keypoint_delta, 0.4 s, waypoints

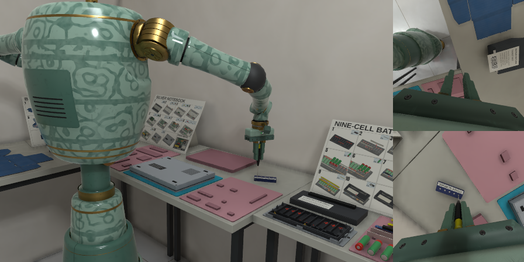R 259 407 1307, 1 100 -1, -93 0 -36, 14. L -585 307 1503, 0 100 1, -25 -1 97, 22. Base. Camera 506, 0 22 97, 100 -1 0

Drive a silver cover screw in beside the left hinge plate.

R500498500488500495513499504 L500500500
